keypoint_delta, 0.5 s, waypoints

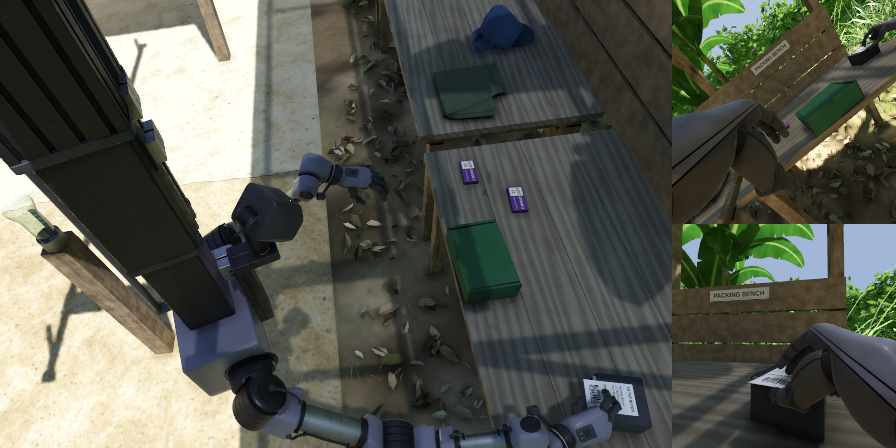R 507 1264 337, 52 52 68, 77 -63 -12, 27, tips 15 27 124, 22 69 125, 5 69 125, -11 40 65, -27 38 60. L -12 1172 934, 42 91 -3, -90 42 8, 56, tips 15 -11 124, 24 -83 125, 5 -83 125, -14 -82 121, -36 -83 109. Base. Camera 1346, -9 81 58, 99 11 0

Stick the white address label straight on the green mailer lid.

R493496501511491498487510502t500507500i500490500m500490500r500500500l500500500 L500500500505498500497501500t500500500i500500500m500500500r500500500l500501500 B500500500
